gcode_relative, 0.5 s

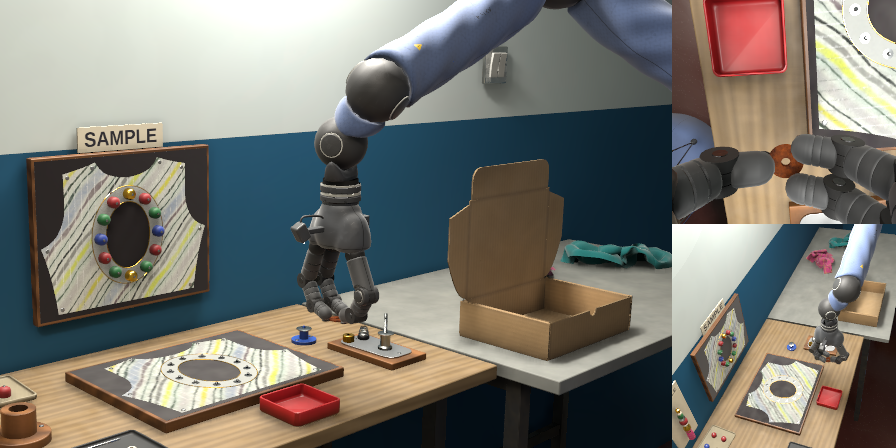R 719 207 109, -1 -1 -100, 92 -39 0, 9, tips 0 -18 159, 15 14 161, -15 12 161. Camera 10 1419 526, 50 -84 -19, -86 -51 2

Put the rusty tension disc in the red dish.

G91 G1 X-4.7 Y95.7 Z-8.1 A0.0 B0.0 C0.0 S0.0
